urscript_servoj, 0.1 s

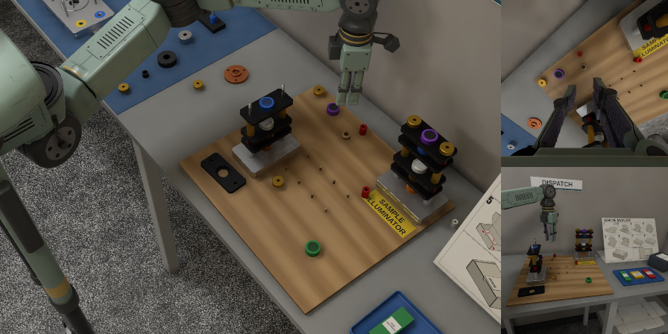R joints -12 105 83 72 77 101 -22, 768 -256 962, -1 0 -100, -64 -77 0, 29. Torso joints 618. Base. Camera 35 -824 1909, 38 46 -80, 76 -65 -1
servoj([-0.2084, 1.8293, 1.4528, 1.2487, 1.3519, 1.7654, -0.3841])
rq_move(194)
set_torso([0.618])
set_base([0.000, 0.000, 0.0000])

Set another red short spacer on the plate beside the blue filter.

servoj([-0.1316, 1.7653, 1.5173, 1.1237, 1.4194, 1.6972, -0.3131])
set_base([0.000, 0.000, 0.0002])
